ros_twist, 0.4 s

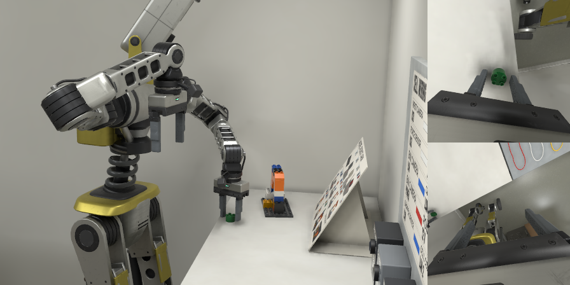R 270 -240 370, 0 0 -100, 0 -100 0, 110. L 230 268 20, -1 0 -100, -98 22 1, 49. Base. Camera 958 -1530 687, -39 89 -21, 91 41 1

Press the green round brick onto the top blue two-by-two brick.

right_twist: {linear: {x: 0.000, y: 0.000, z: 0.000}, angular: {x: 0.00, y: 0.00, z: 0.00}}
right_gripper: {position: 0.110}
left_twist: {linear: {x: 0.000, y: 0.000, z: -0.001}, angular: {x: 0.00, y: 0.00, z: 0.00}}
left_gripper: {position: 0.019}
cmd_vel: {linear: {x: 0.000, y: 0.000}, angular: {z: 0.000}}
